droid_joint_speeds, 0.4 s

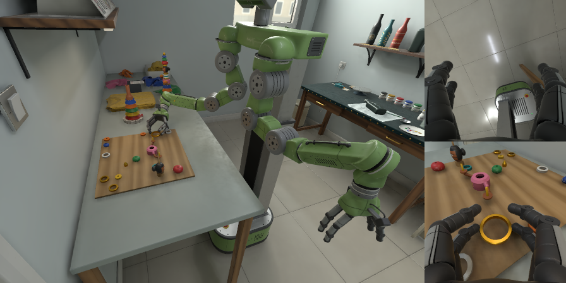R joints 36 -27 69 50 104 -119 40, 493 -218 48, 44 78 -45, 87 -49 0, 40, tips 18 -28 146, 18 27 146, -18 35 146, -18 -35 146. L joints 96 -13 85 47 54 -140 116, 29 659 124, -2 19 -98, 93 -36 -9, 126, tips 18 74 147, 18 -74 147, -18 -74 147, -18 74 147. Torso joints 646. Base. Camera 556 833 664, -31 -77 -56, -94 35 4

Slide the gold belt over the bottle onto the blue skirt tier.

[0.00, -0.03, 0.08, 0.03, 0.03, -0.05, 0.10, 0.69, 0.000, 0.000, 0.000, 0.000, 0.000, 0.000, 0.000, 0.000, 0.000, 0.000, 0.000, 0.000, 0.00, 0.00, 0.00, 0.00, 0.00, 0.00, 0.00, 0.00, 0.000, 0.000, 0.000, 0.000, 0.000, 0.000, 0.000, 0.000, 0.000, 0.000, 0.000, 0.000, 0.000, 0.000, 0.000, 0.000]
